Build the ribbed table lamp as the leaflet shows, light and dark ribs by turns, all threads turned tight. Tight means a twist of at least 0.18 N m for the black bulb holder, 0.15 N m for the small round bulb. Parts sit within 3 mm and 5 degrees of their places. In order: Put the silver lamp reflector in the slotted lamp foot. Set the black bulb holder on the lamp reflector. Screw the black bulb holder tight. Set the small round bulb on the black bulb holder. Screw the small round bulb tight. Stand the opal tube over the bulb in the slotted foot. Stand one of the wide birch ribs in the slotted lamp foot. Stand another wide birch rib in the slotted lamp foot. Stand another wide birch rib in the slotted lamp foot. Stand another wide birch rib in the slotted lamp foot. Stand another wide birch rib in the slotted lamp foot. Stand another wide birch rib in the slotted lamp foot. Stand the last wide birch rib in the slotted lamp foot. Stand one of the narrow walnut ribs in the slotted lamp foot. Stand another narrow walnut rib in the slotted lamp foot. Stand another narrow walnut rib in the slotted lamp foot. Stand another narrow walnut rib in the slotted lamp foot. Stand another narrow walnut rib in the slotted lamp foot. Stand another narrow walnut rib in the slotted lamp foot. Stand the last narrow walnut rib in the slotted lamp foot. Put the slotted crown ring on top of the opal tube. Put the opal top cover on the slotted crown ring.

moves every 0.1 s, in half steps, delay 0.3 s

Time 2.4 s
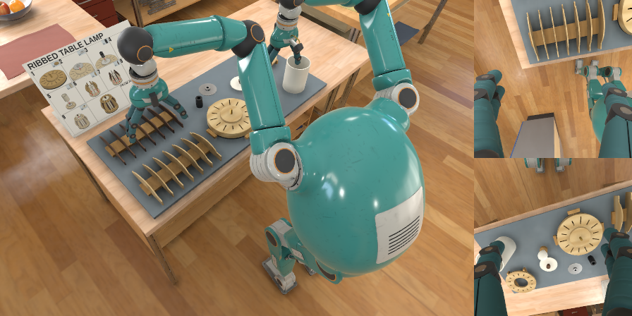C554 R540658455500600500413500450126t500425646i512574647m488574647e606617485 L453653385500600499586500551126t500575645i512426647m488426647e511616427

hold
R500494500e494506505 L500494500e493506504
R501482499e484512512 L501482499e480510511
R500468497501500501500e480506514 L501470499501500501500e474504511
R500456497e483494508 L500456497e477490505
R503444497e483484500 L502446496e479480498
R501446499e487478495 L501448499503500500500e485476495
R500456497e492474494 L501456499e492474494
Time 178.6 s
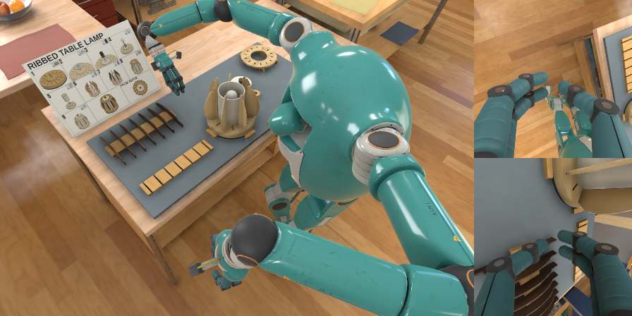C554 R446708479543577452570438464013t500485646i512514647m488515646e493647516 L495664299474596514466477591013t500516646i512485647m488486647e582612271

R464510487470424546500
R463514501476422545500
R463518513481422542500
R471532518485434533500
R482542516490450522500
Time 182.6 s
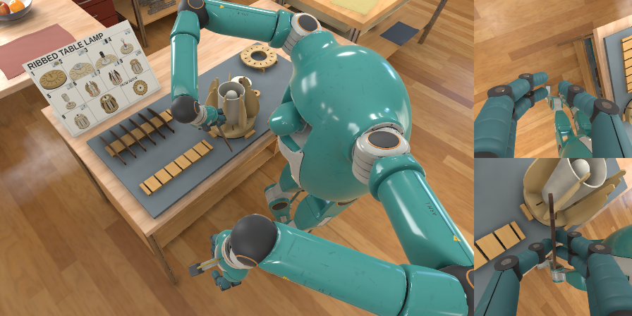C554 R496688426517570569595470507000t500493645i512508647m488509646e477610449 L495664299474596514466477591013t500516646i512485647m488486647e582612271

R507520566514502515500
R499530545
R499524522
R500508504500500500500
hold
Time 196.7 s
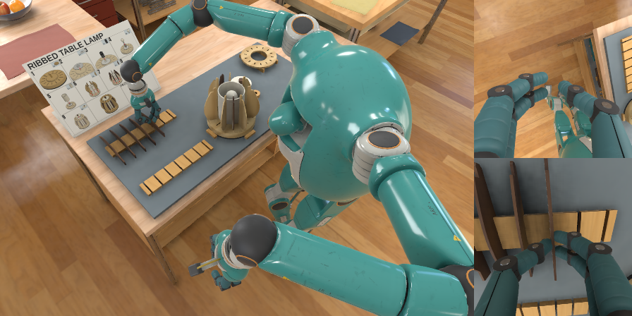C554 R423716456503600503572496569000t500492645i512508646m488508646e478630492 L495664299474596514466477591013t500516646i512485647m488486647e582612271

R429442499409498532500e535544565
R433442498409512534500e536556560
R441442496410526533500
R460454496413540518500
R479462496415548498500
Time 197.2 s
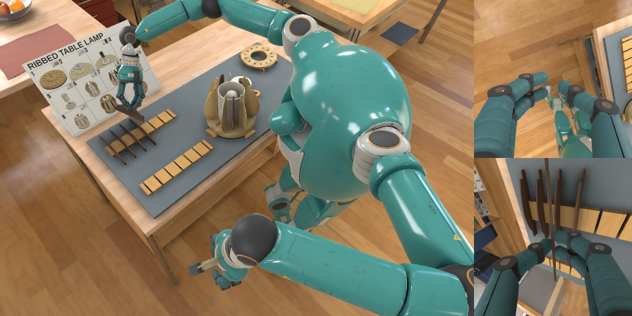C554 R406698453480575437563559550000t500492645i512508647m488508646e487638510 L495664299474596514466477591013t500516646i512485647m488486647e582612271

R495476499417552483500
R504486500419552470500
R517496508423548458500
R523504519426542447500
R528510527427538441500
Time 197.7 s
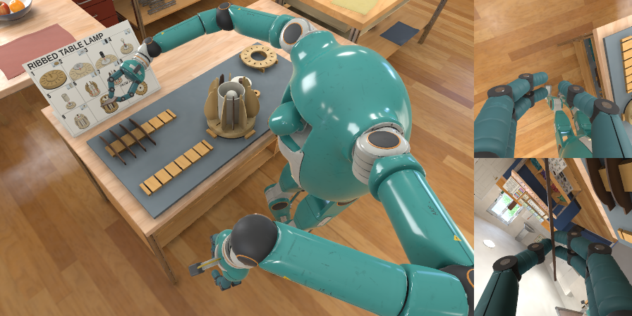C554 R401686451442514420570559460000t500492645i512508647m488508646e500657521 L495664299474596514466477591013t500516646i512485647m488486647e582612271

R532512530429534440500
R534514533430532439500
R536514537434532437500
R542518542435532434500
R547522546435530432500
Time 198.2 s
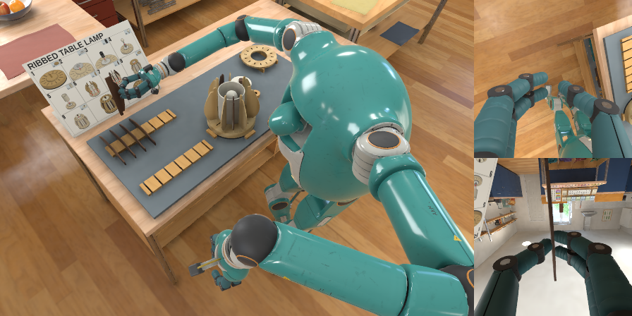C554 R408688458423504437562485423000t500492645i512508647m488508646e518672529 L495664299474596514466477591013t500516646i512485647m488486647e582612271

R549524550435528432500e568522515
R550522552438526432500e560512515
R553520557440526431500e555494521
R555516560440528429500e548470529
R557512566442528428500e542448535
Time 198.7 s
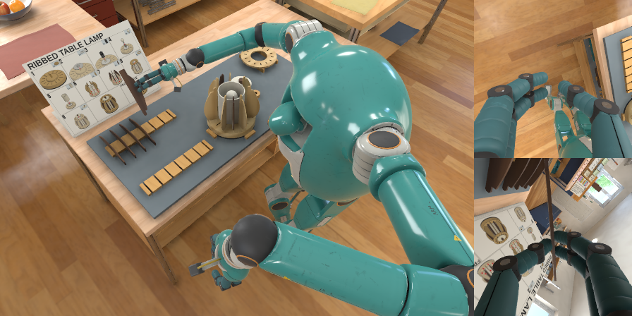C554 R421694472415525453506417445000t500492645i512508647m488508646e536679533 L495664299474596514466477591013t500516646i512485647m488486647e582612271

R555508572444528427500e538448531
R558498580441524426500e538476517
R561488585439520430500e538490509
R575482585433512435500e543500505
R592484578429506445500
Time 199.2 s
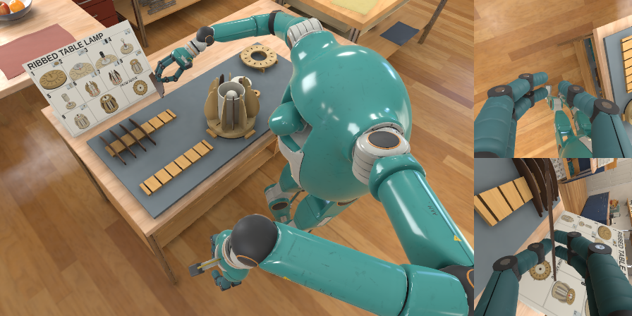C554 R437698491431554452437422502000t500492645i512508647m488508646e549670540 L495664299474596514466477591013t500516646i512485647m488486647e582612271

R608496554433498459500
R619510531440494474500
R626520510448494484500
R626522496454494490500
R626516484459494494500e597528460
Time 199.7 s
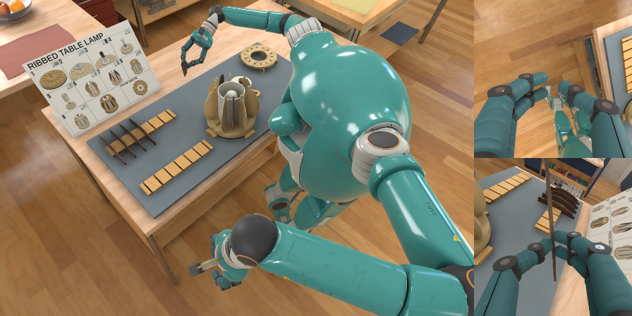C554 R465695507454542422411474538000t500492645i512508647m488508646e565675539 L495664299474596514466477591013t500516646i512485647m488486647e582612271

R626510477463496497500
R625506475467498499500
R618506471469498500500
R582506450477498500500
R538512432486498499500
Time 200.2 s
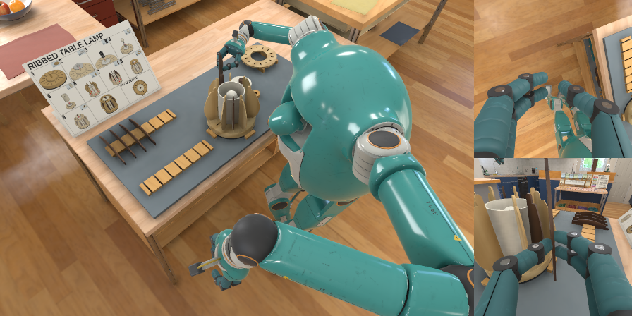C554 R503697502458510410409496541000t500492645i512508647m488508646e593683526 L495664299474596514466477591013t500516646i512485647m488486647e582612271

R506526440
R493534457
R492524479
R497508495500500500500
R500502500
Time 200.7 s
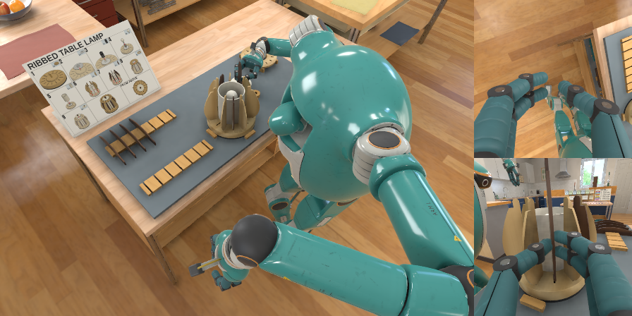C554 R511701489459501409409500541000t500492645i512508647m488508646e604688515 L495664299474596514466477591013t500516646i512485647m488486647e582612271

hold
hold
hold
R499504498497500499500
R498510497
R499510498
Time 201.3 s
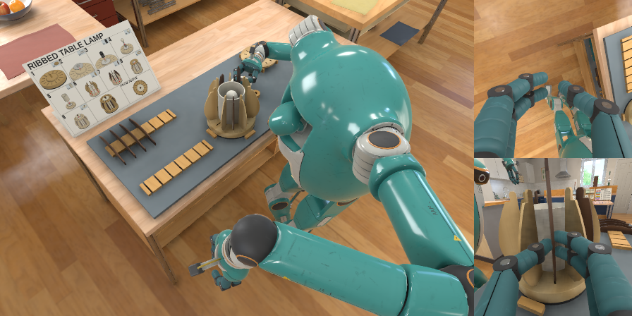C554 R511703488459501409409500541000t500492645i512508647m488508646e603688514 L495664299474596514466477591013t500516646i512485647m488486647e582612271

R500510500
R500510500
R500510500
hold
hold
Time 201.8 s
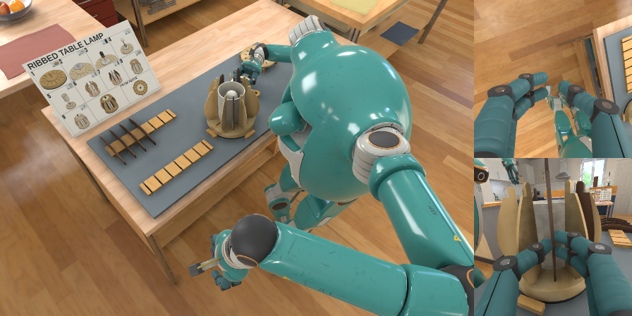C554 R510705488459500409409501541000t500492645i512508647m488508646e603690514 L495664299474596514466477591013t500516646i512485647m488486647e582612271

hold
R500518500e499498503
R500532500t500509496i500492497m500493497e493506500
R500524500t500503499i500497499m500498499
Rt500499500i500501500m500501500
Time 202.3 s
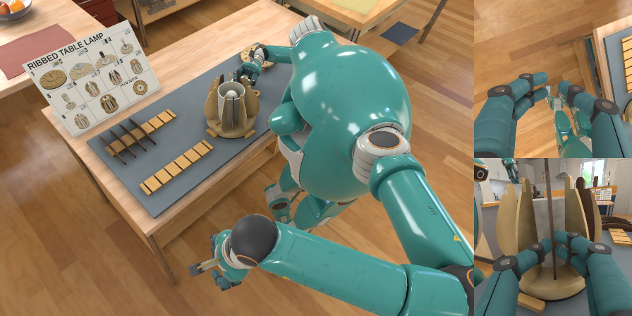C554 R510708488459500409409501541000t500492645i512508647m488508646e602690514 L495664299474596514466477591013t500516646i512485647m488486647e582612271

R499500503t500498500i500502500m500502500
R503498512t500497500i500503500m500503500
R513492544501500497500t500496500i500504500m500504500
R514486573503498493500
R466500572513488471500t500497500i500504500
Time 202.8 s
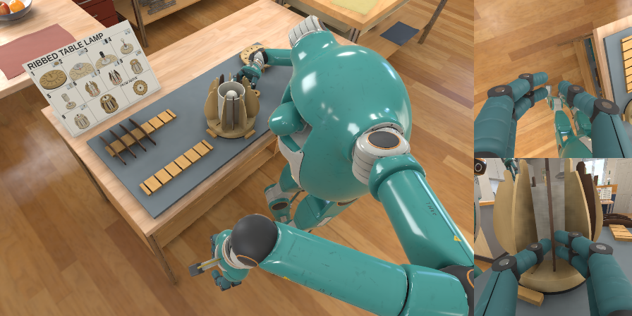C554 R511710489459500409409501541003t500489646i512510647m488510646e601691514 L495664299474596514466477591013t500516646i512485647m488486647e582612271

R412520551523476446500t500498500m500502500
R378526523527476430500
R370524494529484421500t500499500
R376518470534492421500
R385510453536500424500e337434529
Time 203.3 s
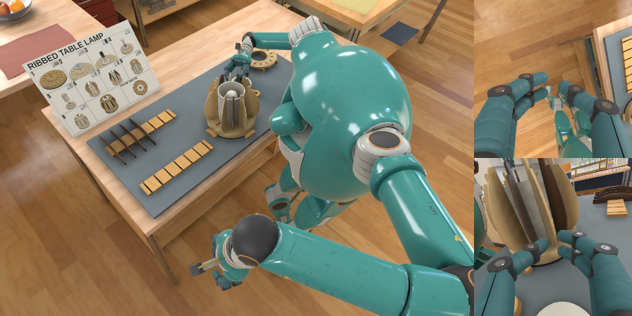C554 R496713503477526406409529531012t500485646i512514647m488514646e579680534 L495664299474596514466478591013t500516646i512485647m488486647e582612271

R398504447537510433500
R411498449540516443500
R418494447542520449500e390464480
R414486442546528456500e398484466
R408478437552534462500e397506450
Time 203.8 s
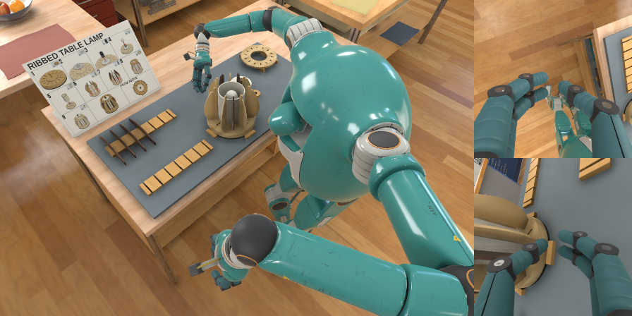C554 R467717492505562422445567550013t500485646i512515647m488514646e537665540 L495664299474596514466478591013t500516646i512485647m488486647e582612271

R399472430553544472500e394512438
R393474427553554480500e391500428
R392476423551562483500
R397486415547570485500
R410496405547578485500
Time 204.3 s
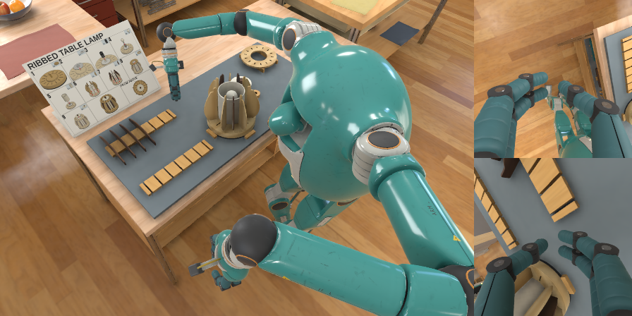C554 R440712476507589456493545589013t500485646i512515647m488514646e507664525 L495664299474596514466478591013t500516646i512485647m488486647e582612271

R425508400547582485500
R446522411543574490500
R466538429534558494500
R484534458521534496500
R498516485509512499500
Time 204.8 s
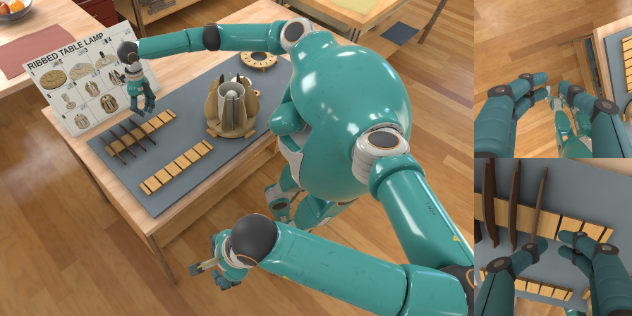C554 R417713454503600496560502580013t500485646i512515647m488514646e481660491 L495664299474596514466478591013t500516646i512485647m488486647e582612271

R502504499
hold
hold
hold
R499512498
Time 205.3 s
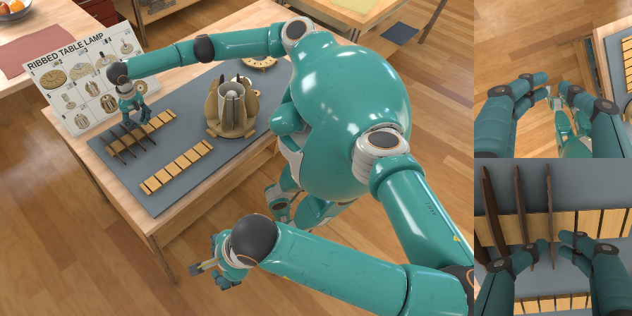C554 R415717449504600505572494569013t500485646i512515647m488514646e478661481 L495664299474596514466477591013t500516646i512485647m488486647e582612271

R500524500500502500500
R500528500
R499524498t500505500i500495500m500496500
R499518498i500494500m500495500
R500510500t500505500
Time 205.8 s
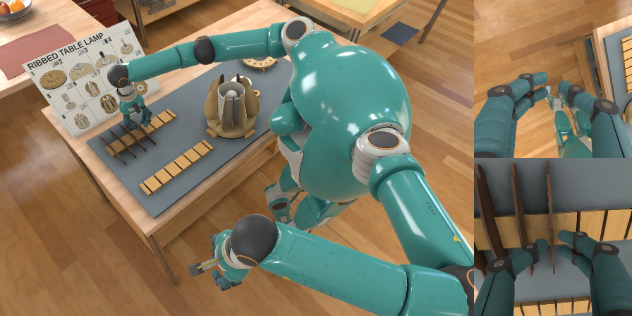C554 R415722448504600505572494569013t500485646i512515647m488514646e478663480 L495664299474596514466477591013t500516646i512485647m488486647e582612271

Rt500505500i500494500m500495500
Rt500505500i500494500m500495500
Rt500501500i500499500m500495500
Rt500503498i500497498m500498499
R500496500t500508495i500493496m500495497
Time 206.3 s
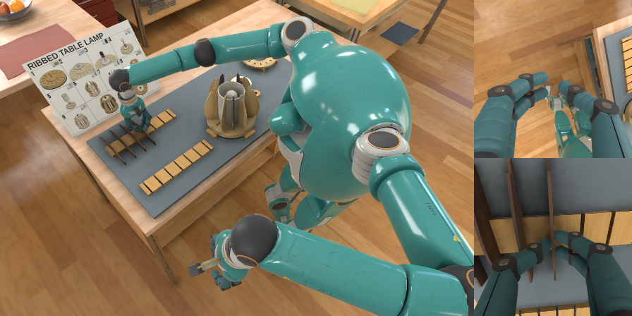C554 R415724448504600505572494569001t500491646i512508648m488509647e479664480 L495664299474596514466477591013t500516646i512485647m488486647e582612271

R500466500t500514493i500490495m500492495
R500434500497496502500i500489496m500491496
R503426498486474508500i500490496
R510434497478452513500
R513444494469434519500m500491496e526492573
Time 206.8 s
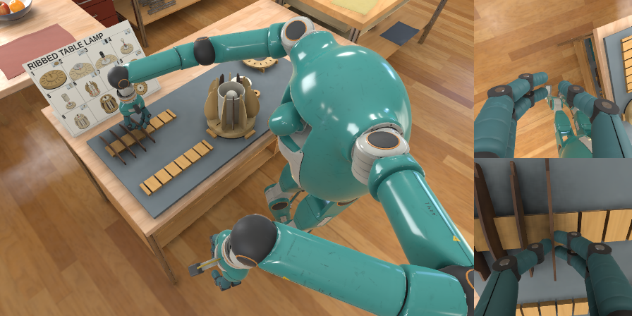C554 R415716448503600504571495570000t500492645i512508647m488508646e478661482 L495664299474596514466477591013t500516646i512485647m488486647e582612271

R521450492462424523500
R532454488458424528500
R545456485458426530500
R557458482452430533500
R567460480446434538500
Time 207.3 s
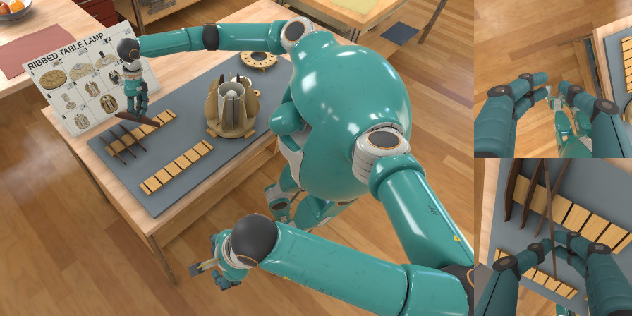C554 R420701445491596472516529594000t500492645i512507647m488508646e486661501 L495664299474596514466477591013t500516646i512485647m488486647e582612271

R576458487441442541500
R583450494438450545500
R586440504442456551500
R588432510449460559500
R590426513456466562500
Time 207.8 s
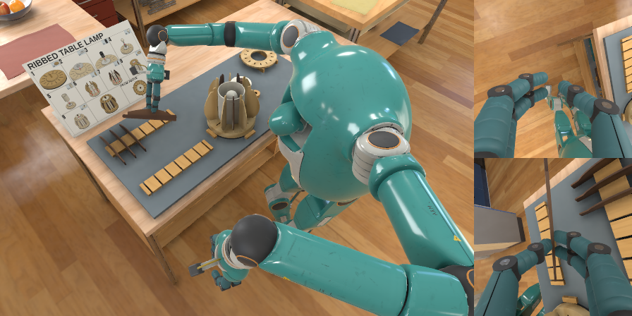C554 R442686439490560421442561554000t500492645i512507647m488508646e506672520 L495664299474596514466477591013t500516646i512485647m488486647e582612271

R589424512463472562500
R588422510466476560500
R588422510466478556500
R589424512464482552500
R583432513464486545500e541560456
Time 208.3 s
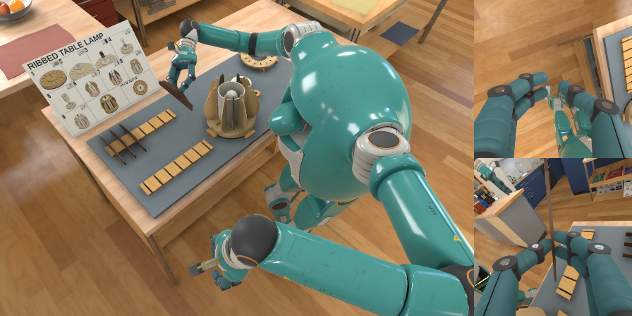C554 R465666441492525404406530516000t500492645i512507647m488508646e529688524 L495664299474596514466477591013t500516646i512485647m488486647e582612271

R550458509478490525500
R514486503491496508500
R500500500
hold
hold
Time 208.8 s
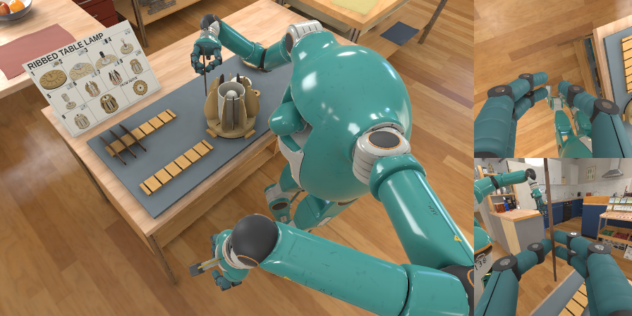C554 R481651443498501400400500502000t500492645i512507647m488508646e537699517 L495664299474596514466477591013t500516646i512485647m488486647e582612271

B501502496
B502504489
B503506481
B504509474
B505511467
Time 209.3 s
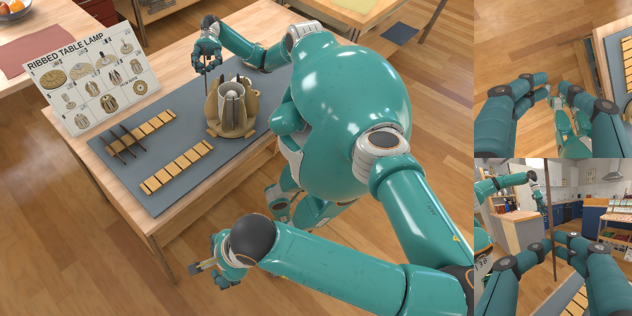C554 R482651444497500400400501503000t500492645i512507647m488508646e539700516 L493664299474596514467477592013t500516646i512485647m488486647e579612270

B506513459
B507515453
B508518447
B509520441
B510521436
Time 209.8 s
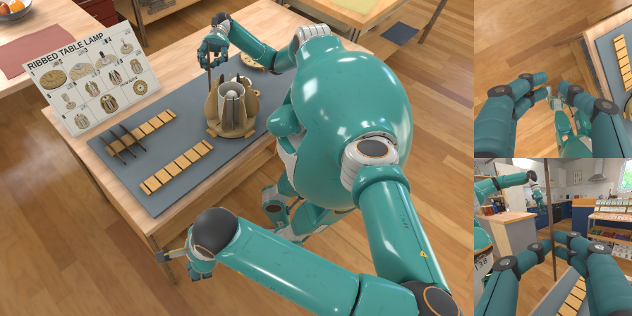C554 R486651450483500401401501517000t500492645i512507647m488508646e553700514 L478664305477596518480478595013t500516646i512485647m488486647e559612264

B511522432
B512523428
B513524424
B513525422
B513526420
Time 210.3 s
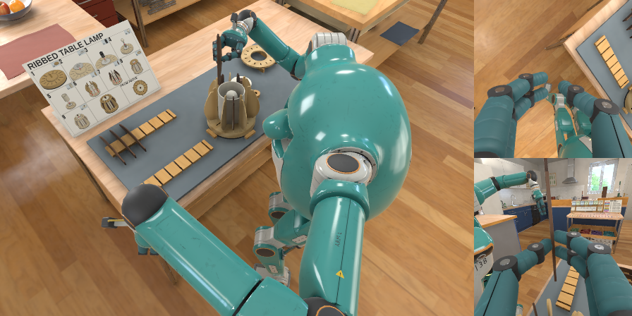C554 R496651458459501409409501541000t500492645i512507647m488508646e577700504 L452664320482596523504477597013t500516646i512485647m488486647e520612260

B513526419
B513526418
R499500502 B514526419
B514526420
B513526422
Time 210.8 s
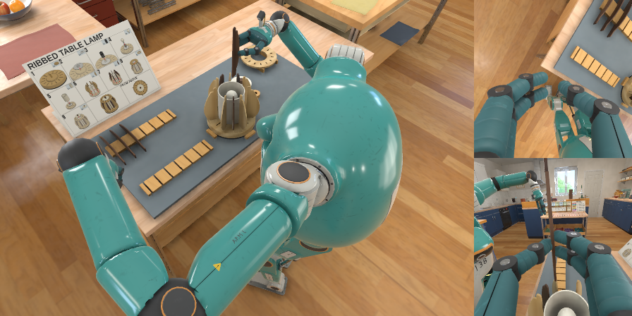C554 R512651466430501428428501570000t500492645i512507647m488508646e602700484 L424664351491596528537477590013t500516646i512485647m488486647e473612270

B512525424
B512523427
B511522431
B510521436
B509519441
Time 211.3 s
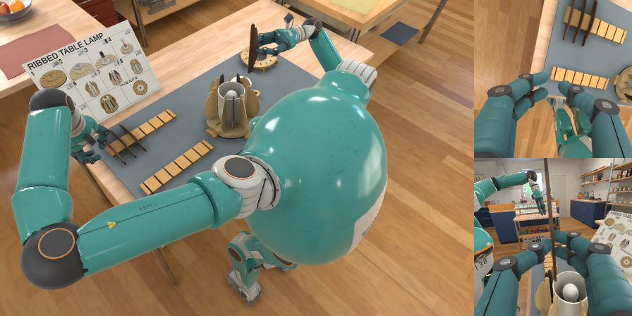C554 R526651467414501449449501586000t500492645i512507647m488508646e618700458 L410664380498596529560477577013t500516646i512485647m488486647e432612292

B508517447
B507515453
B506513459
B505511466
B504509473
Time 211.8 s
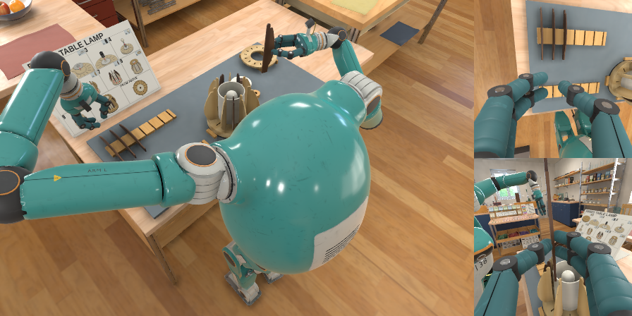C554 R538651466405501469469501595000t500492645i512507647m488508646e626700437 L406664406505596529575477562013t500516646i512485647m488486647e407612315

B503507481
B502504489
hold
hold
hold
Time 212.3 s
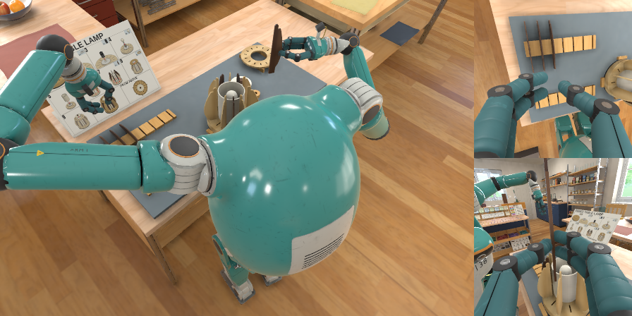C554 R542651465402501478478501598000t500492645i512507647m488508646e627700428 L405664418508596528580477555013t500516646i512485647m488486647e399612327

hold
hold
E504499
E522492
E552481
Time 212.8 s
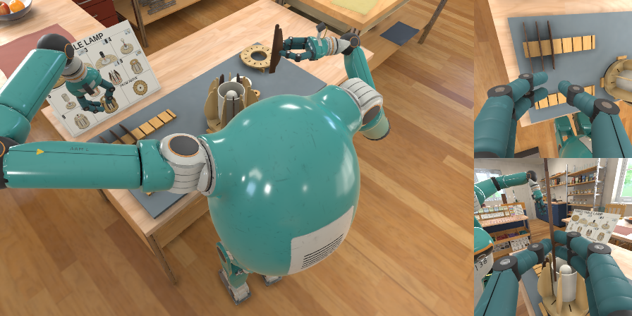C554 R542651465402501478478501598000t500492645i512507647m488508646e627700428 L405664418507596528580477555013t500516646i512485647m488486647e399612327

E584469
E604461
Rt500511495i500489495m500490496 E606460
E588467
E556479
